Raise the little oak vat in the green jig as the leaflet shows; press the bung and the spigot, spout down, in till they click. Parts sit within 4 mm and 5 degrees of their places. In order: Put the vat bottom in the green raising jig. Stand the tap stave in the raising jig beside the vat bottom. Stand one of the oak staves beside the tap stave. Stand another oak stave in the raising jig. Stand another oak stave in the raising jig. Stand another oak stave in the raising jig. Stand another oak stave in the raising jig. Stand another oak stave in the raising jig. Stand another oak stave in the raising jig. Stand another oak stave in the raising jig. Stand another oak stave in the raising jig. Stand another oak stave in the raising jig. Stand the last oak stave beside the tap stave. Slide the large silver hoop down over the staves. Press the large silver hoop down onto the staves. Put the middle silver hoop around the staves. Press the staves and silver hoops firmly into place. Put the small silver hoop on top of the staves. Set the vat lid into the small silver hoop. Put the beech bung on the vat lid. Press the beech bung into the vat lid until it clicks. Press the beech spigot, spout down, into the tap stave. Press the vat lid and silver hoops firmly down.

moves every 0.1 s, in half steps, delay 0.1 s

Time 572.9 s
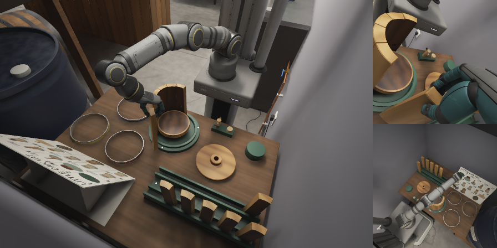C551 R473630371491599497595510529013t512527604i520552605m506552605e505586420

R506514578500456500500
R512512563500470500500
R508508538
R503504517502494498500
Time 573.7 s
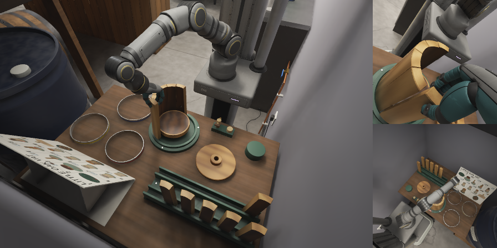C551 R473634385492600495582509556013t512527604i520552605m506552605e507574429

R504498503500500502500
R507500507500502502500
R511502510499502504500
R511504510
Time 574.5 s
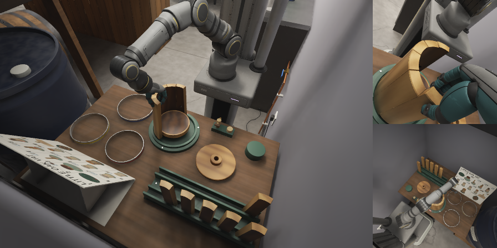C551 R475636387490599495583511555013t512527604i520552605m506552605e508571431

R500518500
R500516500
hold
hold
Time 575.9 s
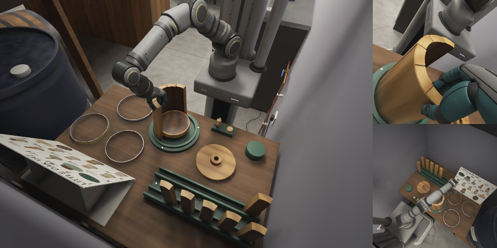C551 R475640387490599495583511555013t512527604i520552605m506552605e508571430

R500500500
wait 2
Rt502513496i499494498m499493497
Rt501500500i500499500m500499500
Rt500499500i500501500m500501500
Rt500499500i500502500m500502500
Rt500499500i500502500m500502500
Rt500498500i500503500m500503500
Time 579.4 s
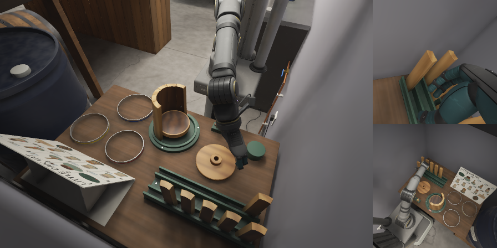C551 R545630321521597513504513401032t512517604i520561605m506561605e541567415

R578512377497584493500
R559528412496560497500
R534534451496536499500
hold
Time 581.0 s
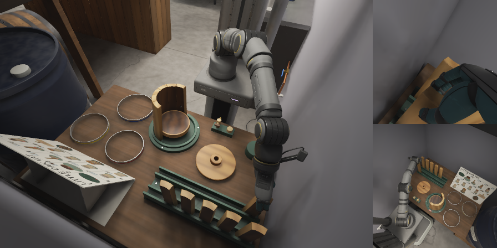C551 R558642299529596500457513410019t512523604i520554606m506554605e554584402

Rt502515495i499494497m499495497
Rt503524489i498489495m499491494
Rt503524489i498488495m499490494
R498494502t503524490i498486495m499487495
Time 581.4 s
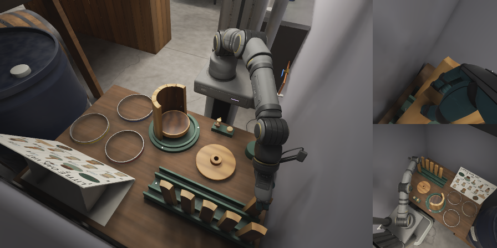C551 R558642299528596500457513410014t513527604i520553605m505552605e554584402

R498474502498500500500
R500452502496500501500
R501434506
R506428515496500501500
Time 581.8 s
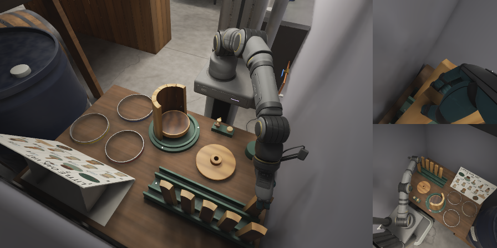C551 R558639299528596499457512410013t512527604i520552605m505552605e554582402

R518446541498500502500
R527470569498504502500
R514490589500518500500
R489496595500536500500
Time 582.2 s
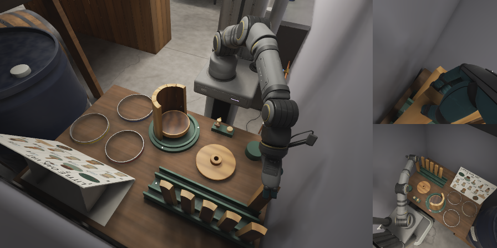C551 R562630306527596497456509411013t512527604i520552605m505552605e557570412

R452498587502560500500
R423498577502576500500
R404498568502588500500
R397498565500592500500e538492526
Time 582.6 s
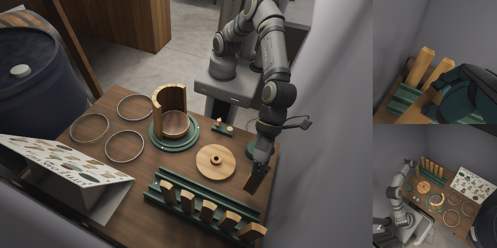C551 R556630319526596490434510426013t512527604i520552605m505552605e561563421

R395498564500594500500
R395498564500594502500
R395498564502594502500
R397498563502594502500
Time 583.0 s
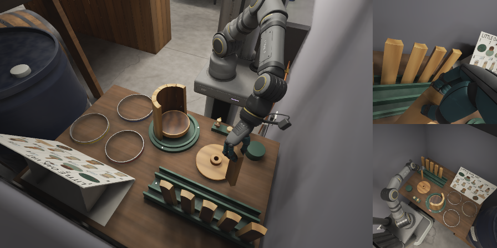C551 R539630329518596478405510469013t512527604i520552605m505552605e567561425

R397498563502596502500
R399498561502596502500
R401498559502594502500
R404498558502594502500
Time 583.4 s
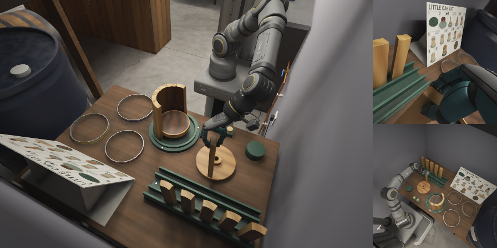C551 R520630341502596472405510529013t512527604i520552605m505552605e568565420

R406498556500594500500
R408498556500594500500t502524490m500488494
R408500556500592500500
R408500556502592500500
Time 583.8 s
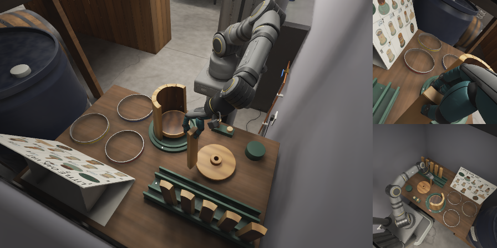C551 R506630349489596475429510569013t512527604i520552605m505552605e565570414

R408500554502592500500
R410500555500592500500
R418502556500592500500
R430504560500590500500
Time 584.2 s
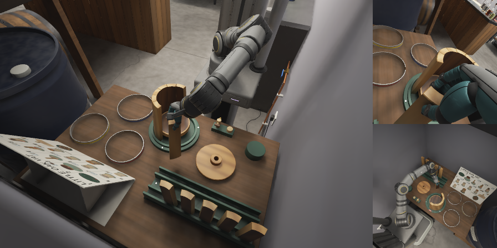C551 R491630358477596485474509596013t512527604i520552605m505552605e554577406

R449508565500582500500
R469510568500572500500
R491514567500558500500
R506514562500546500500
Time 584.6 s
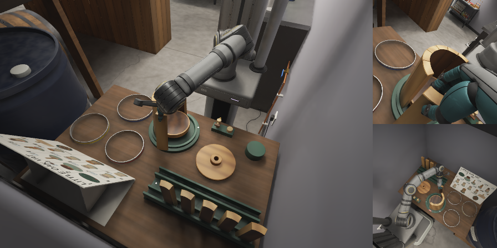C551 R481631369472596497523510597013t512527604i520552605m505552605e542582403

R511512542500530498500
hold
hold
hold
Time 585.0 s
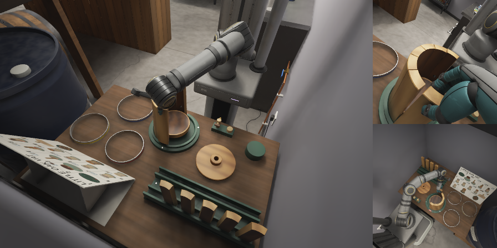C551 R482634377473596502543510590013t512527604i520552605m505552605e543580404

R500498502
hold
R499498506
R498500510498502500500
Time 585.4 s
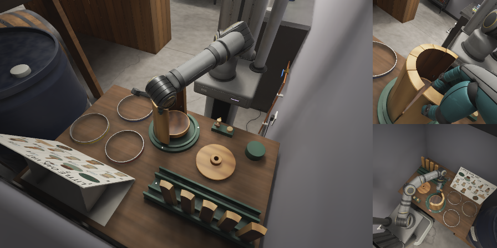C551 R482634377473596503543509590013t512527604i520552605m505552605e543580404

R497502516498506498500
R497502518497508495500
R496506515
R496514510
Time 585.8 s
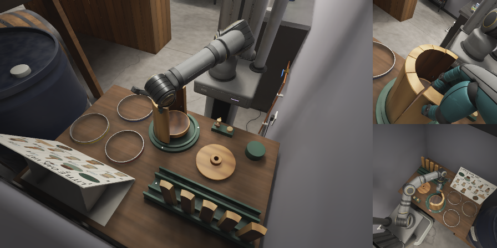C551 R482634380475597503546510588013t512527604i520552605m505552605e543579405

R499522506
R500524502
R500520502
R500518502
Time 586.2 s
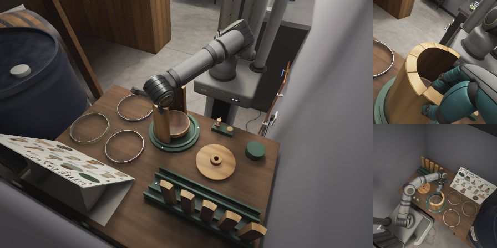C551 R482638380475597502547510588013t512527604i520552605m505552605e543579404

R500512502
hold
hold
hold
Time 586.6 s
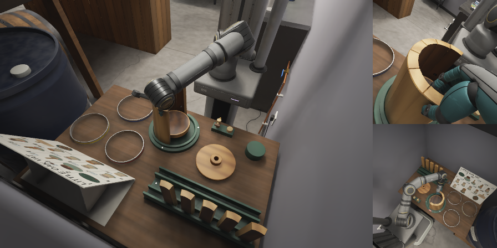C551 R482640381475597502547510588013t512527604i520552605m505552605e543580404

R498500500t503519493i498490497m500490495
Rt501507498i499497499m500497498
Rt500499500i500501500m500501500
Rt500499500i500501500m499501500
R500500502t500498500i500502500m500501500
Rt500498500i500502500m500502500
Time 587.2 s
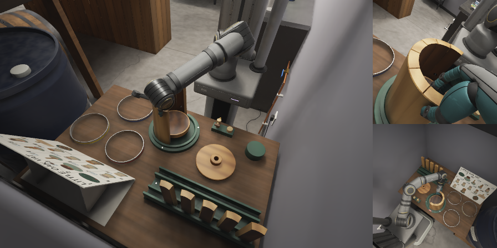C551 R482640381475597502547510588017t512524604i520554605m505554605e543580404

Rt500495500i500505500m500506500
Rt501493500i500507500m500508500
Rm500506500
hold
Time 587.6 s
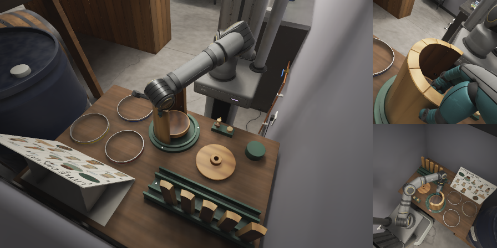C551 R482640381475597502547510588029t512519604i520559605m505560605e543580404

hold
hold
R498494500
R498472500
R500448500500498500500
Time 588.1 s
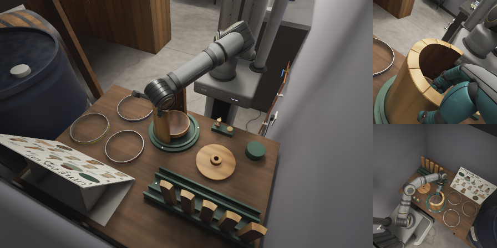C551 R482639381475597502547510588033t512517604i520561605m505562605e543580404

R507432497500490500500
R516430488500476498500
R534446475503448496500
R553468462503420494500
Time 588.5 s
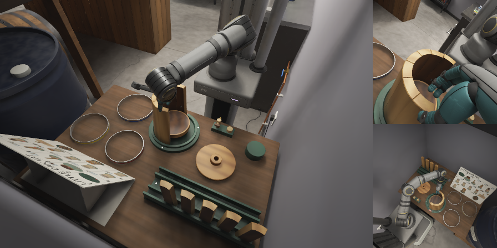C551 R484628379476597499535510593033t512517604i520561605m505562605e546575407

R566484452505400493500
R573490447505392493500
R572490445505390493500
R570492442503388492500
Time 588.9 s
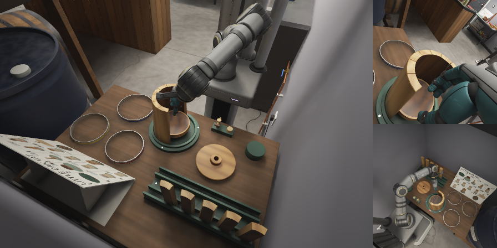C551 R495626371482598490485507599033t512517604i520561605m505562605e555570411

R566492442504388490500
R563494437506388491500
R560496429505388493500
R558498418505388495500e514482529
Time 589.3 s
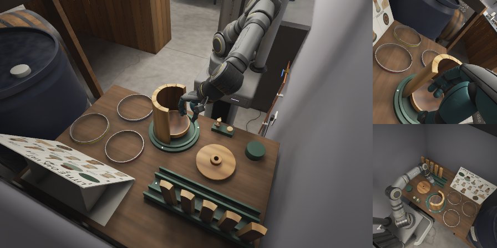C551 R506625361496599486429507570033t512517604i520562605m505562605e562563420

R556500404506388499500
R556500391506388501500
R550504378506388503500
R545506371506388503500
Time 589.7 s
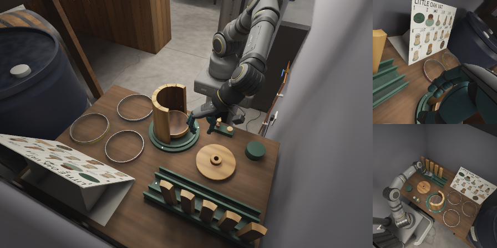C551 R516625345505599490401506512033t512517604i520562605m505562605e564562423

R540508367506388503500
R538508364506388503500
R536508364506390503500
R536508366506392503500
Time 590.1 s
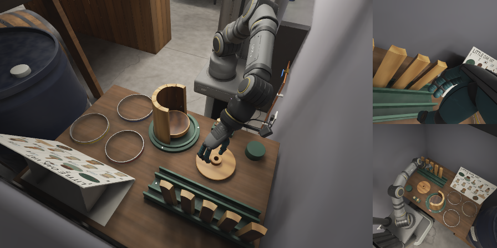C551 R524626323506600500414505450033t512517604i520562605m505562605e560566416

R529508381504404503500
R521506404502422502500
R509504441500450500500
hold
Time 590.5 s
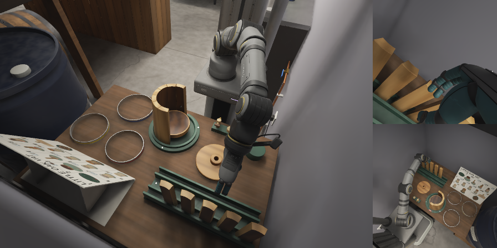C551 R529627304502600506451506413033t512517604i520562605m505562605e550578405

hold
hold
hold
hold
hold
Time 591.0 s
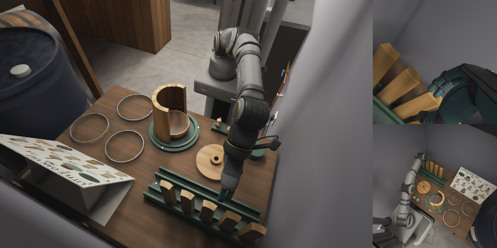C551 R530628302503600505457506410033t512517604i520562605m505562605e547583402

R498498502
hold
R498498502
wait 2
B500504500
B500517500
B499533500
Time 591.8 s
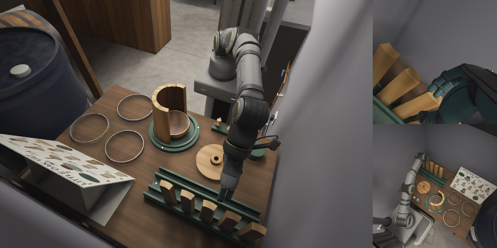C551 R530627302503600505457506410033t512517604i520562605m505562605e548582402

B499545500
B499550500
B499547500
B499537500
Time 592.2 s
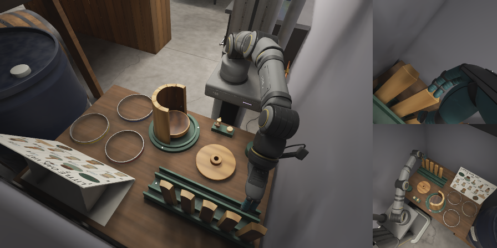C551 R546628295503600505457506410033t512517604i520562605m505562605e563582395

B499520500
hold
hold
hold
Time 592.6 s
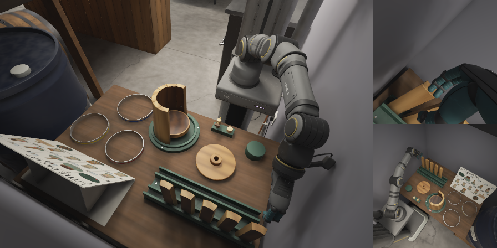C551 R555628291503600505457506410033t512517604i520562605m505562605e572582391

hold
hold
hold
R496500499498500498500
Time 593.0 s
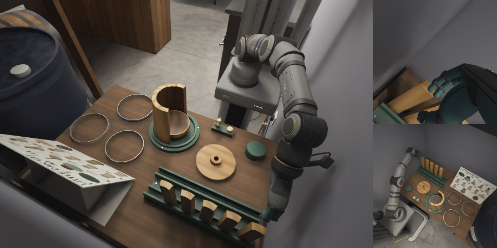C551 R555628291503600505457506410033t512517604i520562605m505562605e572582391

R490504488490500484500
R477508476479502466500
R466514462466502446500
R459520455458502435500
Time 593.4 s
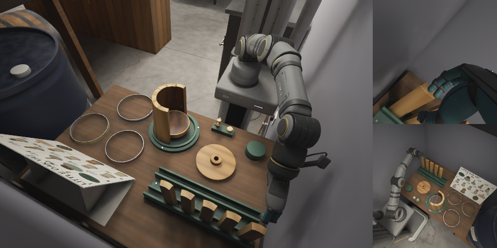C551 R554628289510599501457505410033t512517604i520562605m505562605e570583391

R464530460464502444500
R472536471476504462500
R484528485487502482500
R493516495
